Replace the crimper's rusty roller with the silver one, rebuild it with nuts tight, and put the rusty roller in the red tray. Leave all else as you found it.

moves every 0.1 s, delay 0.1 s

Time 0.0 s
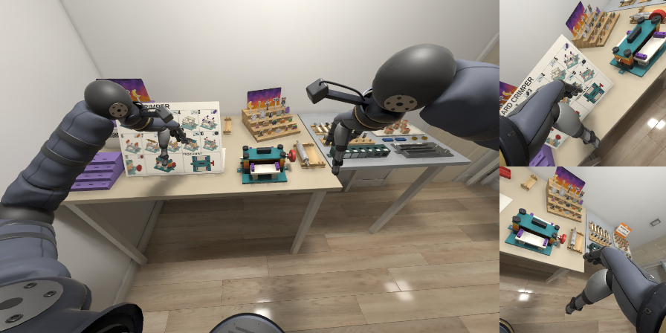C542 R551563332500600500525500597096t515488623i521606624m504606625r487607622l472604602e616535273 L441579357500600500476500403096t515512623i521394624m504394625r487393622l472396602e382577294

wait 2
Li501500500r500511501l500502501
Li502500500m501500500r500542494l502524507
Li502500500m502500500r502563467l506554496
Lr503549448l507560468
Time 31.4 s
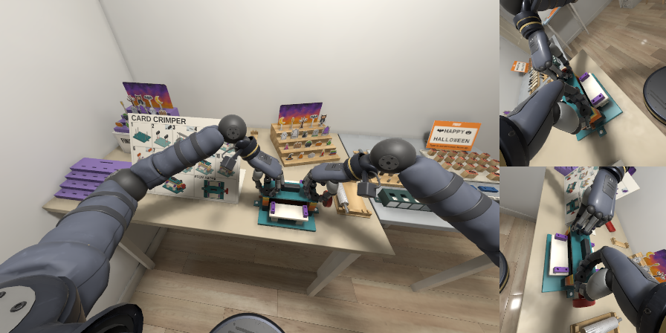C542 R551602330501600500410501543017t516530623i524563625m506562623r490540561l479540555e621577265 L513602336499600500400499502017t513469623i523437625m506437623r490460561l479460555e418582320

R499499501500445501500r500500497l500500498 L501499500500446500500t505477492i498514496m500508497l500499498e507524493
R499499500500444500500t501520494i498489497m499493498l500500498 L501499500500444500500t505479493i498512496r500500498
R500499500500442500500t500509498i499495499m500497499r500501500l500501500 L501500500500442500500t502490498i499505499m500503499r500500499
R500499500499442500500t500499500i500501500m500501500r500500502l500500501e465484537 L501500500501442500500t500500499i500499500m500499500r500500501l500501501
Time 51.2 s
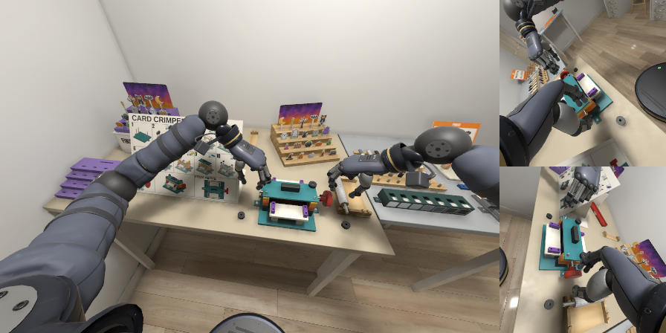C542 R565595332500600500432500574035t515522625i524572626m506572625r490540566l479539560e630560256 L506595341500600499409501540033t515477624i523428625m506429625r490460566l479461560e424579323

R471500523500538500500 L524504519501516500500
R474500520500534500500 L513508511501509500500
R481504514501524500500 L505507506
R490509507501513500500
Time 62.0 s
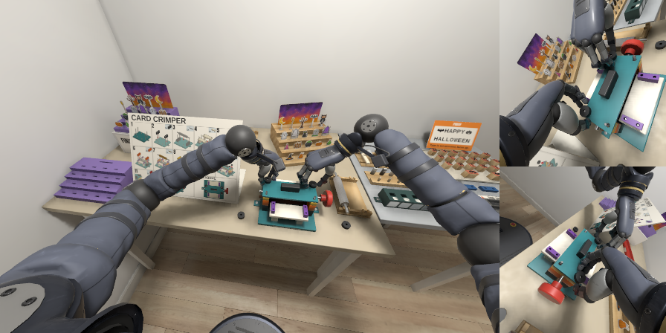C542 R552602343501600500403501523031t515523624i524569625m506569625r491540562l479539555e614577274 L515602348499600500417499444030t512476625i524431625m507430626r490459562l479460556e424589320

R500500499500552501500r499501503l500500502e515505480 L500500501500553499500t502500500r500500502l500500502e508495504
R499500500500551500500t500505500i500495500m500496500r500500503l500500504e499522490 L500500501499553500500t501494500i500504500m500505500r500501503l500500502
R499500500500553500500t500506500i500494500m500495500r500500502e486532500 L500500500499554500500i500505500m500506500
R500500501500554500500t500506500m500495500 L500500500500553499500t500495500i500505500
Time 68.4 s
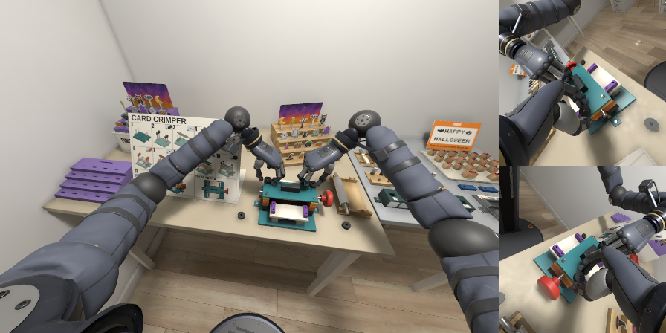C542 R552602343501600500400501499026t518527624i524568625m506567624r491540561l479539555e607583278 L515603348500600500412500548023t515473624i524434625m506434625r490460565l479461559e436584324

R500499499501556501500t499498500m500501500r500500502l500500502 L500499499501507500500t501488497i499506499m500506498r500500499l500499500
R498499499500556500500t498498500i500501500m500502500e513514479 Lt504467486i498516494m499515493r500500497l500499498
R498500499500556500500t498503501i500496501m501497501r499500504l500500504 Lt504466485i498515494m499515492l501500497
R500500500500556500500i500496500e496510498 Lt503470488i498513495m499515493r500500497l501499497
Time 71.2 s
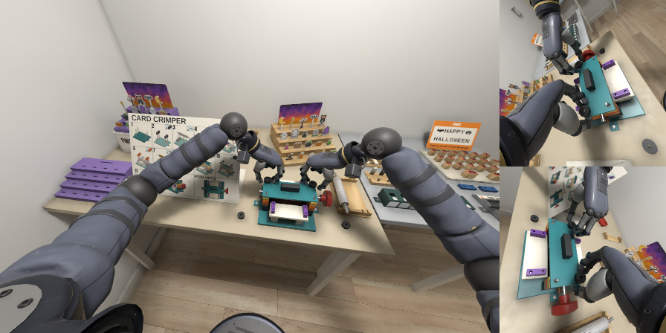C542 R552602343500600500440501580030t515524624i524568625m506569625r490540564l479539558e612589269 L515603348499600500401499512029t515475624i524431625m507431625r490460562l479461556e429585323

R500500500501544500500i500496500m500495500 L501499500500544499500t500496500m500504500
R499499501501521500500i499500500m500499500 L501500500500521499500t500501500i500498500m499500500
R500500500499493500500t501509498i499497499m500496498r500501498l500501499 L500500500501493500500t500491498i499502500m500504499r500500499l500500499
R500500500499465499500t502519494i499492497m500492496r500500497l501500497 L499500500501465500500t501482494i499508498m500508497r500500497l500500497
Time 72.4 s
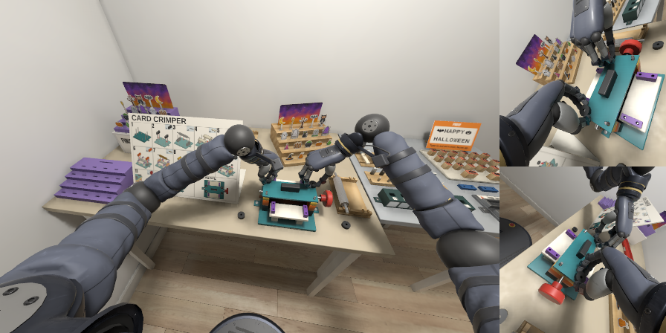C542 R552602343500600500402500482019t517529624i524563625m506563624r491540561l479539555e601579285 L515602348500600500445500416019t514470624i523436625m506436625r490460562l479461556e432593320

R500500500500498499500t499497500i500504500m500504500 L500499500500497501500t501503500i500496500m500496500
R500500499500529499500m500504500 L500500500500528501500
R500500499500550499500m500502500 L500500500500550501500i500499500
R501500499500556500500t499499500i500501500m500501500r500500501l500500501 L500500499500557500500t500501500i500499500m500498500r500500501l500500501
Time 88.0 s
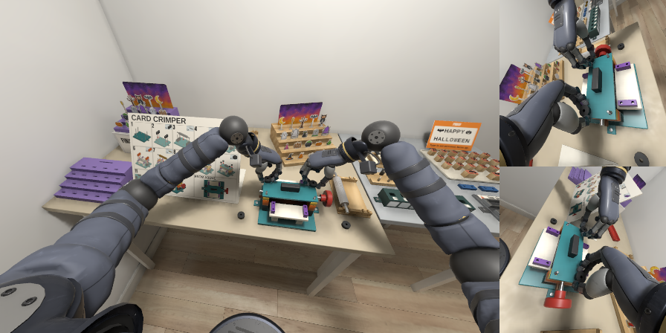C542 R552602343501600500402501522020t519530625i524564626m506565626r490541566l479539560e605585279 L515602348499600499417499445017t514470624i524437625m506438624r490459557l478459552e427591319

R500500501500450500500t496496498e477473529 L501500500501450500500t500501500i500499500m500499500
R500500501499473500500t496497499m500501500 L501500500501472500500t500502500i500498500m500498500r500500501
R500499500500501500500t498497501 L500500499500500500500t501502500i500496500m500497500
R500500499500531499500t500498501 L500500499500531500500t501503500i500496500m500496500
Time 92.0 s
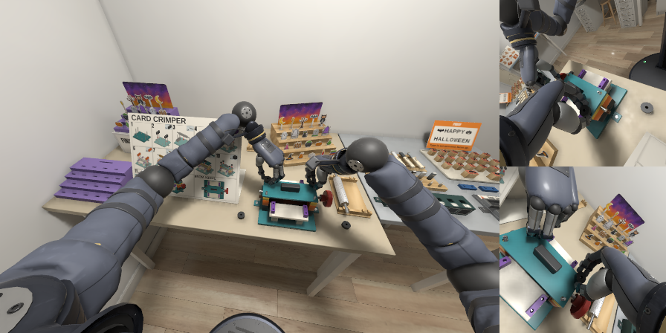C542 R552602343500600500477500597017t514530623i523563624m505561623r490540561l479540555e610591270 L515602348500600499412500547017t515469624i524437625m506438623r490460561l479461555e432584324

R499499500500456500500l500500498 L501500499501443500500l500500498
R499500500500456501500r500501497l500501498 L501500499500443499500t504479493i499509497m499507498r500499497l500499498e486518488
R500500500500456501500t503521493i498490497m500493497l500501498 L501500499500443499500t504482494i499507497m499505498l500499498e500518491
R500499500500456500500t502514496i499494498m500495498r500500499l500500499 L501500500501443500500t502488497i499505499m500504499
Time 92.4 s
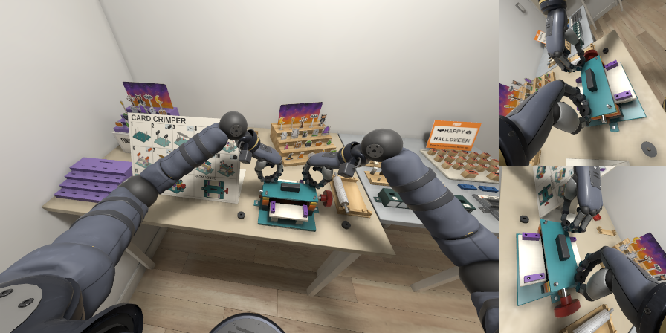C542 R552602343500600500422500563017t514530624i524562625m506561624r490541558l478540553e611587272 L515602348499600499406499465017t514470624i524438625m506438624r490460558l478460553e426591319

R499500500500455500500t500503499i500498499m500499499r500499501l500499501 L501500500501442500500t501497500i500501500m501501500r500501501l500501501
R499500500500460500500t500499500i500501500m500501500 L501499500501448500500t500501500i500499500m501499500
R500499500500477500500t500498500i500502500m500503500r500500501 L500500500501470500500t500502500i500498500m500498500
R500499500500498500500t500498500i500504500m500504500 L500500499501497500500t501502499i500496500m500497499
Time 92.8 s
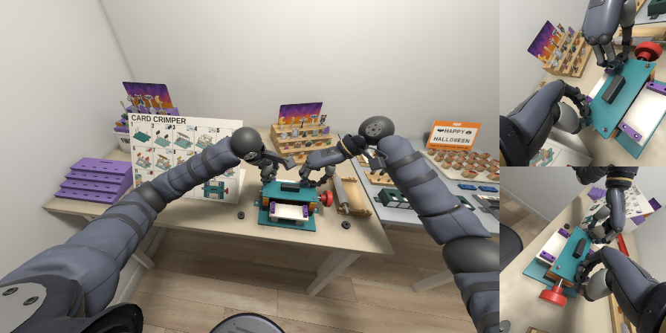C542 R552602343500600500400500508020t515528624i524564625m506562624r490540559l478540553e605584279 L515602348500600500457500410021t513473624i524437625m507437624r490460559l478461553e434593320

R500500499500522500500t499497500i500504500m500504500 L500500499500528501500t501503499i500495500m500496499
R501500499500539500500 L500500500500550501500m500497500
R500500499500544500500r500500501l501500501 L499500500500557500500t500502500r500500502l501500501
R500500500500544500500t500499500i500501500m500502501r500500502l501500503 L499499500500557499500i500499500m500498501l500500503
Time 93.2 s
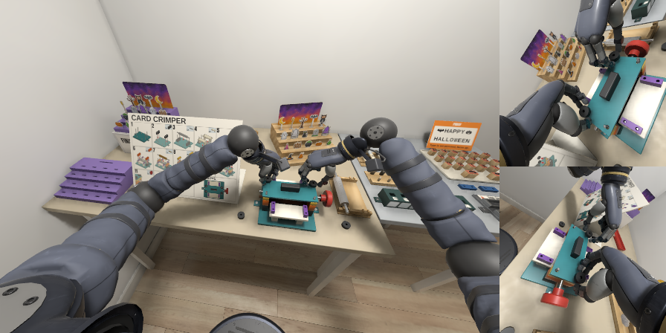C542 R552601343500600500410500544027t514525624i524568625m506566624r490540559l478540554e611587272 L515602348499600500420499440028t514476623i524432625m506433624r490460559l478461553e426590319

R500500500500544500500m500503501r500498503l500500504 L500499501499556499500t501500501m500498501r500499504l500500503e505493505
R500500500500544500500t501504500i500497500m500499501r500500506l500500505 L500499501499556499500t501497501i500503500m500502501r500499506l500500505
R500500500500544500500m500497501 L500500500500558499500t501496501m500504501l501500504
R500500500500542500500m500496501 L500500500500555499500t500495500i500504500m500504500
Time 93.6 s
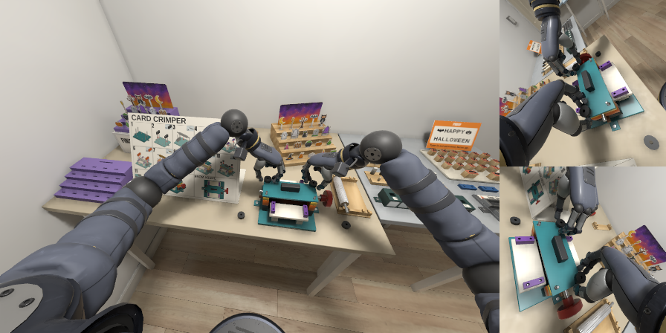C542 R552601343500600500456501590026t515526624i524567625m506567625r490539564l478539559e612588270 L515602348499600500402500520027t515475624i524433625m506433625r490460565l478461558e432586323

R500499500501527500500t500499500i500501500m500501500 L500499500500535499500t500498500i500499501m500501500
R500500501500506500500t501505499i499499500m500499499r500500499l500500499 L500499500500508500500t501492498i500502500m500502499r500500499l500500499
R499500500499482500500t502515496i499494499m500494497r500500497l500500498 L500500500501477501500t501484495i499506498m499506497r500500497l500500497
R499499499500464500500t503524492i499489497m500489496l501500497 L500500500501453501500t502476491i499511496m499510495
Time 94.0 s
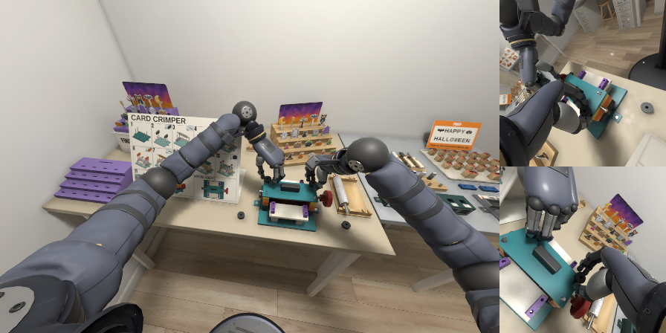C542 R552602343500600500481500598022t515528624i523565625m506565625r490540565l478540559e611589271 L515602348500600500415500553021t515471624i524435625m506436625r490459565l479461559e435585324

R500499500500456500500t502523492r500500497 L500499499500443500500t503476492i499509497r500500497l501499497
R500499501500455501500t501523492i499491497m500490496r500500497l501501498 L501499499500442499500t504477492i499510497m500509497r500500497
R500499501500456501500l500500498 L501499499501443499500t505477492r500500497l501499498
R500499501501456501500t500519494i499493498m500492497r500500498l500500498 L501499499501443499500t504480493i498508497m500508497l500500498e502508496
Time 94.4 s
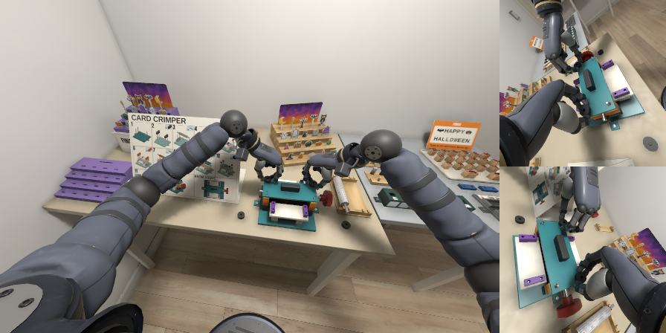C542 R552602343501600499426501568017t517531624i524562624m506563624r491540561l479540556e613586271 L515602348499600499404499473016t513469624i524437624m506438624r490459561l479460555e425589320

R500499501500456501500t500508498i499497499m500497499r499500500l500499500 L502499499501442499500t502492498i499503499m500503499r499500500l500500499
R500499501500456500500t500499500i500501500m500501500r500500501l500500501 L502499499501443499500t500501500i500499500m500500499r500500502l500500501
R499499501500469500500t500498500i500502500m500502500 L502499500501460499500t500502500i500498500m500498500
R499499500t499497500i500503500m500503500 L501499500501485500500t500502500i500497500m500497500
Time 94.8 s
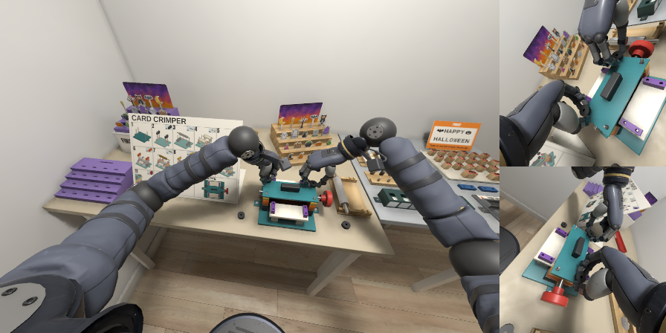C542 R552602343500600500401500511020t518529624i524564625m506564624r490540561l479540556e606583279 L515602348500600500454500411020t512471624i524436624m506437624r490460561l479460555e433592320

R500500499500513500500m500503500 L501499499500516500500t501502500i500497500m500497500
R500500500500534500500 L500499500500543500500i500499500
R500500500500543500500m500502500r500500501l501500501 L499500500500555500500t501501500
R500500499500544500500t499498500i500502500r500500502l500500502 L499499500500557499500t501502500i500499500m500499500r500500501l500500501
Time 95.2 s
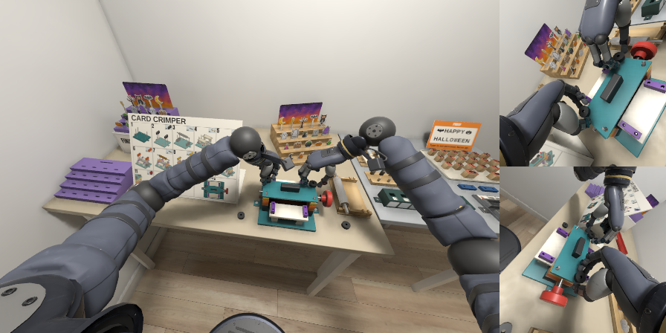C542 R552602343501600500407501538025t517527624i524566625m506567624r491540562l479540556e611585273 L515602348499600500426499433025t513473624i524433624m506434624r490460562l479460556e426590319

R500500499500544500500m500502500 L500499501500557499500t502502500i500498501m500498501r500500502l500501502
R500500500500543501500t498500501i500502501m500501501r499500504l500499503 L500499501500556499500t502500500i500498501r500500504l500501504
R500500500500544501500t498504501i500498501m500497501e496507500 L500499501500557499500t501496500i500503500m500503501
R500500500500545500500t499505500 L500499501500558499500i500505500
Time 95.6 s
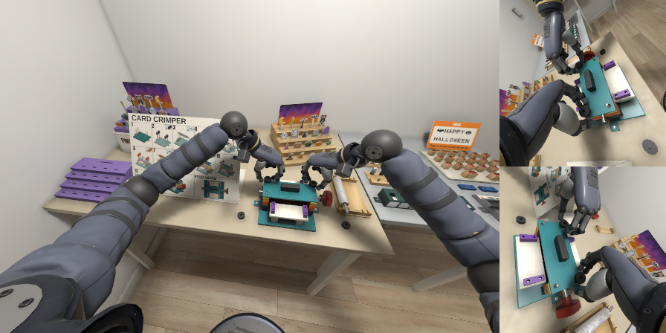C542 R552602343500600500450500587028t516526625i524569625m506569625r490540565l479539559e613588269 L515602348499600500401499512028t515475624i524431625m506432625r491460565l479461559e430586322

R500500500500534500500i500495500m500495500 L501500500500544499500t500496500m500504500
R500499500500515500500t501508498i500497499m500498499r500500499l500500499 L501499499500520499500i500501500m500500499r500500499
R499499500t502517495i499494498m500495497r500500497l500500498 Lt501489497i499503499m500503498r500500497l500500498
R499499500500500500500t503523492i499491497m499492496l501500497 Lt502479493i499507497m500507497l501500497
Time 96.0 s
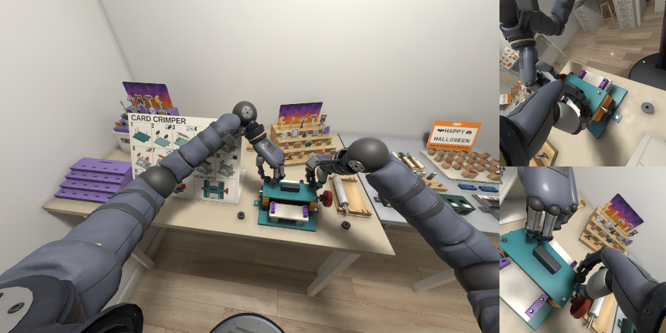C542 R552602343500600500487500599020t514529624i524564625m506564625r490540566l479539559e610589271 L515602348500600500419500559022t515473624i524436625m506436624r491460566l479461560e437582325

R499499501t503524491i499490497m499492497r500500497l501501497 L500500500t503476492i499509497m500509497r500500497
R499499501500485500500t504524491r500500497 L501500500500485500500t503476492i499510497m500509497r499500497l501499497
R499499501500462500500t504525491i498489496m500492497r500500497l501501498 L501500499500462501500
R499499501500447500500t504523492i498490497m500493498r500500497l500500498 L500500499501447500500r500500497l500500498
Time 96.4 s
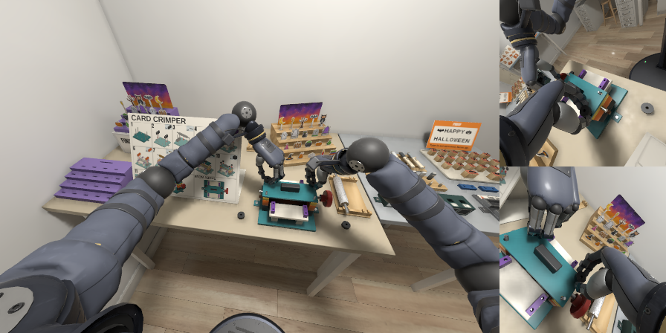C542 R552602343500600500471500596016t514531624i524563625m506562624r490540562l479540556e613588270 L515602348500600500411500545017t514470624i524438624m507439623r490460562l479460556e432584323

R499499501500443500500t504521493i498491497m500494498l500500498 L500501499501443500500l500500498
R499499501500444501500t503517495i499494498m500496499r500501497l500500498 L500501499500443499500t504478492i498508497m499507497r500499497l500500498e482510491
R499499500500444501500t502514496i499495499m500498499l500501498 L500501499500443499500t504480494i499507498m499507498l500499498
R499498500500445501500t501511497i500496499m500499500r500501498l500501498 L501500500500443500500t502488497i499505499m500504499r500500499l500500499
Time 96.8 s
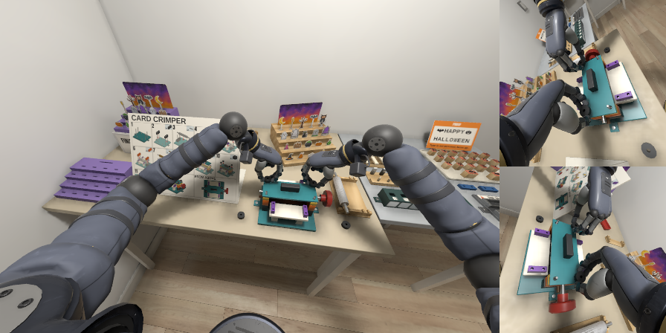C542 R552601343501600500409501542017t515531624i523564625m506562624r490540558l478540553e610584275 L515602348499600500407499463017t514470624i523438624m506438624r490459559l479460553e424588320

R499498500500448500500t501510498m500499500r500501498 L501500500500442500500t500498500i500501500m501501500r500501501l500500501
R499497500500456500500t501509498r500501499l500501499 L501500500501449499500t500501500i500499500m501499500
R499496499500471500500t500508498i499496499m501499499r500501499l500501499 L500500499501471499500t500502500i500497500m500498500
R499497499500485499500t500506498i499498499m501500499r500502500e492489509 L500500499501500500500t501502500i500496500m500497500
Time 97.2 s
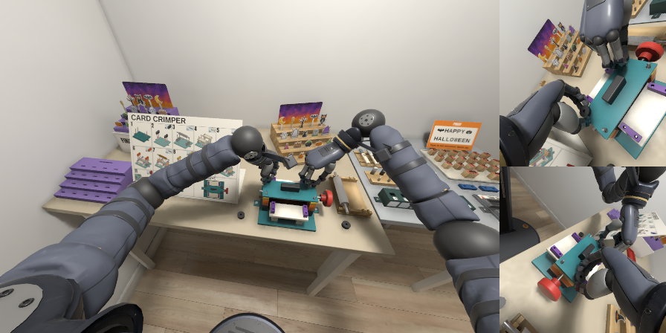C542 R552600343499600500404499474018t515530625i524564625m506563625r490541557l478541551e600578285 L515601348500600499458500409021t512473624i524437625m507437624r490460559l478460554e433589321

Rt500505499i500499500m500501500l501500501 L500501499500531501500t501503500m500497500
Ri500497500r500500502l501499502 L500500500500551500500m500497500
R500500500500500500500t502510497i499494499m500497499 L499499500500557499500i500499500r500500501l500501501
Rt502515496i499492498m500494498 L499499500500557499500t501501500i500499500m500498500r500500502l500500502
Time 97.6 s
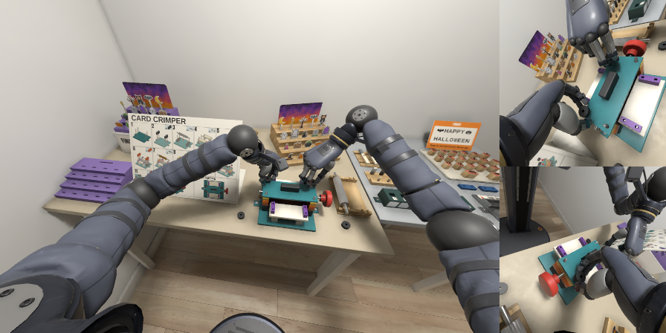C542 R552600343500600500406500466019t514530624i524564626m506564625r490542558l479541552e600577286 L515602348499600500419499442027t513475624i523433625m507433624r490460559l478460554e424588320

Rt502513496i499494497m500496498r499501499l500501499 L500499501500556499500i500498501m500498501r500499503l500500503
Rt502510497i499495498m500498499r499501498 L500499501500556499500t501494500i500503501m500503501r500500506l501501505e519495508
Rt502508498i499497499 L500499500500558499500t501494500l501501504
Rt502511497i499494499m500497499l500500499 L500499500500553499500i500504500m499505500
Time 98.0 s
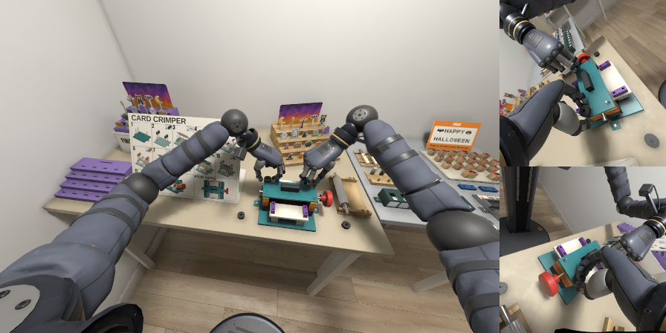C542 R552600343500600500406500466018t514531624i524565625m506563624r490543557l478542552e600577286 L515602348499600500403499523024t514473624i524434626m507433625r490460564l479461558e432584323

Rt502518494i499490497m500494498 L501499500500532499500t501494499i500504499m499502499r499500500l500499500
L501500499500505500500t501485495i499507497m499505497r500500497l500500498
R499499499i499489497m499493498 L500500499500474501500t502479493i499510497m500507497l501500497
Rt503516495i498490497 L499500499500452500500t502478492i499509497m500507497r500500497l501500497
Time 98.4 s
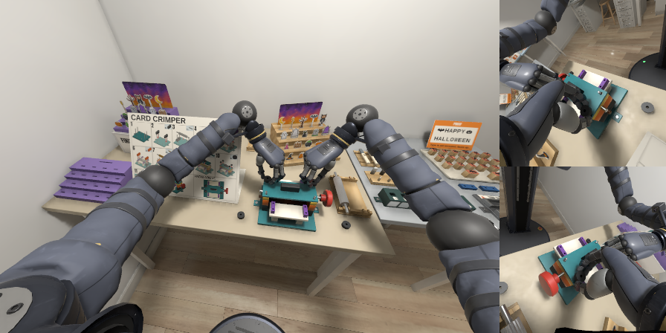C542 R552600343500600500406500466017t514532624i524564625m507563624r490543556l478542551e600577286 L515602348500600500414500551018t515471624i524437625m506438623r490460564l479461558e434583324

Rt503515495i498491497m500494498 L500499499501443500500t503477492i498510497r500500497l501499497
Rt503513496i499494498m500496498 L501499498501443500500t504476492i498512496m500509497r500500497e481516488
Rt502511497m500497499 L501499498501443499500t504477492r500500497l500500498e495518490
Rm500498499 L501499499500443499500t504481494i499509497m500507498l500500498
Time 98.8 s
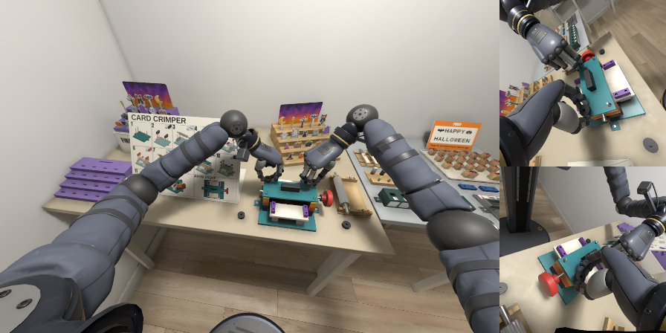C542 R552600343500600500406500466017t514531624i524564625m506562624r490543556l478542551e600576286 L515602348499600500404499472016t513469624i524437625m506438624r490460561l479460555e425590319

Rt502512497i499493498m500497499 L501499499500442500500t502493498i499503499m500503499r500500501l501500500
L501499499501443500500t500501500i499499500m500499500l500500501
L502499499501463500500t500502500i499498500m500498500
L501499499501488500500t501502500i500496500m500497500l500500501
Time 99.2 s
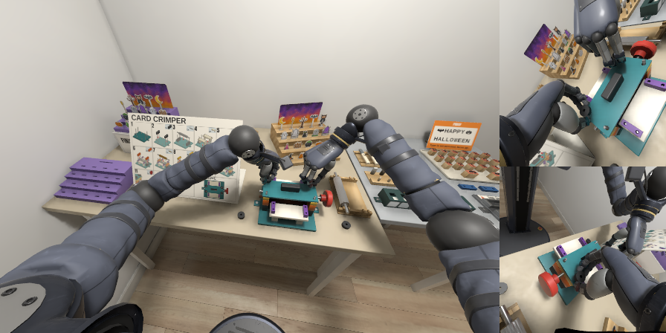C542 R552600343500600500406500466017t514531624i524564625m506563624r490543556l478542551e600577286 L515602348500600500455500411020t512472624i524437625m506437624r490460561l479460555e433591320

L500500500500519500500t502502500i500495500m500496500
Rt502511497i499494498m500497499 L500500500500545500500
Rt502510497 L499500500500556500500t500502499m500499499
Rm500498499 L499499500500557500500t500502500m500499500r500500502l500500501
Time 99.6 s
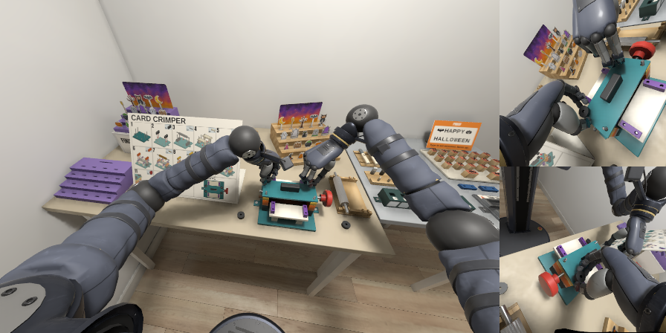C542 R552600343500600500406500466018t514531624i524564625m506563624r490543556l478542551e600577286 L515602348499600499425499434027t514474624i523432625m506433624r490460561l479460555e426590319

Rt502511497i499494499m500497499 L499498500500557499500i500499500m500498501l500500502
Rt502514496 L500499501500557499500t501500501i500500501r500500504l500501504
Rt503516495i498492498m500495498 L500500501500557499500t501496500i500504500m500503501
Rt502514496m500496498 L500500500500557499500t501495500
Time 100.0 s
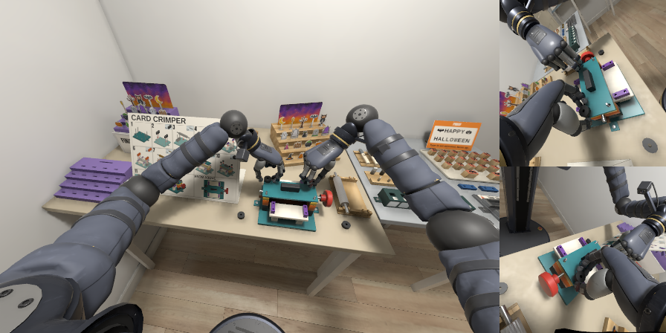C542 R552600343500600500406500466017t514531624i524564625m506563624r490543556l478542551e600577286 L515602348499600500401499514029t514475624i523431626m507431625r490460564l479461558e431585323

Rt502511497i499494498m500497499 L500499499500542499500t501495500i500505500m500505500
L501499499500518499500t501496499i500502499m500501499
Lt501487497i499505499m500504498r500499498l500499498
Lt502479493i499508497m499507497r500500497l501500497
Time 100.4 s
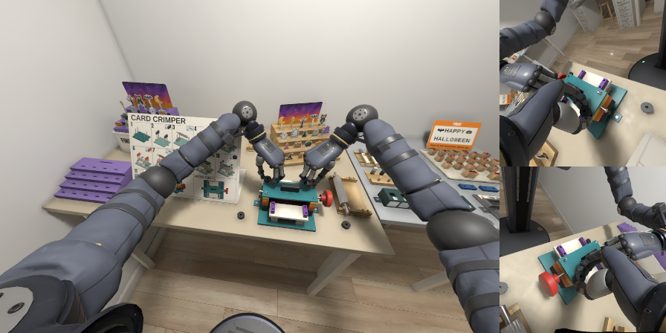C542 R552600343500600500406500466018t514531624i524564625m506563624r490543556l478542551e600577286 L515602348500600500419500559021t516472624i523436625m506436624r490460565l479461559e438583325

Lt502477492i499510497m499508497l501499497
R500494499e502493501 L501499499500486500500t502477492r500500497l501499498
R501486499e505485501 L500499499500468500500t503476492i498512497m500509497r500500497l500500498
R506484495500502500500e510487497 L500499499501457500500m500508497l500500498e473513490
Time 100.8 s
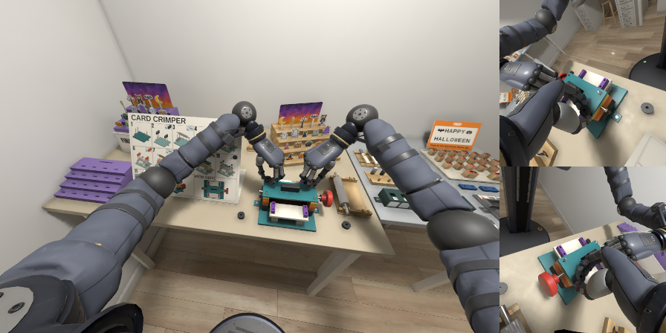C542 R552599343500600500406500466018t514531624i524564625m506563624r490543556l478542551e601574286 L515602348500600499411500546017t515470624i524437625m506438624r491460562l479460556e433585323

R515488490500505500500e517494490 L500499499501454500500t503477492i498511496r500500497l500500498
R528494484500509500500 L501499499500454500500t503482494i499509497m500506498l500499498
R539498478500512501500 L501500499500455500500t502488496i499506498m500504498
R545500474500514501500 L501499499500455500500t501494498i500503499m500502499
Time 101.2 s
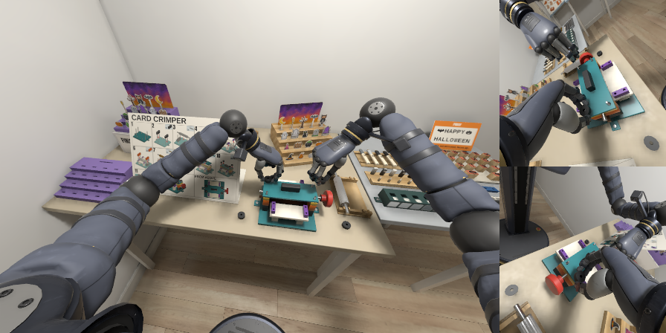C542 R561594338500600501403500475018t514531624i524564625m506563624r490543556l478542551e612574277 L515602348500600500402500480017t515469624i524437625m506438624r491460559l479460553e425588320

R548500472500516500500 L501499499500455500500t500499500i500499500m500499500r500500501l500501501
R550500471500517500500 L501499500500468500500t500501500i500498500m500498500
R550500471500516501500 Lt501502500i499497500m500497500
R544508475500514501500e525498452 L501500499500511500500t501502499i500496500m500496500
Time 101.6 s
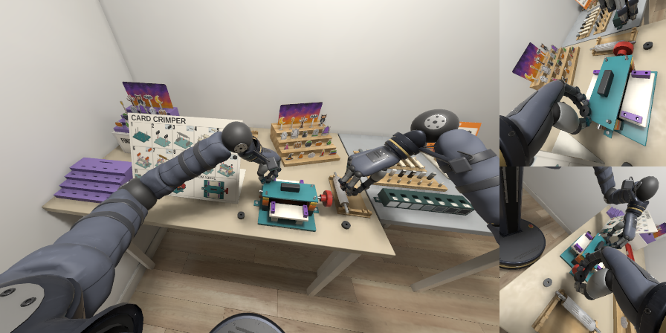C542 R582594326500600501400500499018t514531624i524564625m506563624r490543556l478542551e627575257 L515601348500600500426500433022t513473624i524435625m506436624r491460559l478460554e426589320

R535521479500512500500 L500501500500532500500t501503500i500496501r500500502l500500502
R521533487500507500500 L499501501500542500500t501503500i500497500m500497501r500500503
R508542495 L499500501500545500500i500498500r500500504
R502545500499500499500 L499500501500545500500m500498501r499499503l500500502
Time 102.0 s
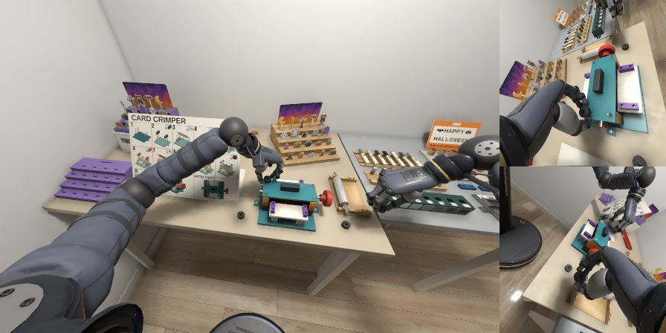C542 R595605318499600502401499514018t514531624i524564625m506563624r490543556l478542551e632578243 L515602348500600500403500474029t515476624i523431625m506432625r491460562l478460556e425587321

R501544501 L500499501500545500500t500498500i500501500m500501500r499500504l501501504
R500536500500500500500 L500500500500545500500t500495500i500504500m500505500
R499525499 L500500499500545500500i500504500
R500514500 L500499499500532500500t500496500i500505500m500504500
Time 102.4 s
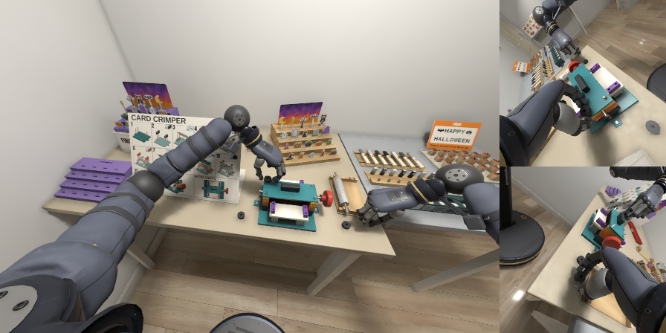C542 R595622318499600501401499514018t514531624i524564625m506563624r490543556l478542551e630583241 L515602348500600500409500541025t515473624i523433625m506434625r490460566l479461559e435583324

L500499500i500501500
L500500500500489500500t501488497i500505499m500505498r500499498l500499498
L499500500500468500500t501479493i499508497m500509496r500500497l500500497
L499500500501458500500t502476491i499510496m500510495r500500497l501500497
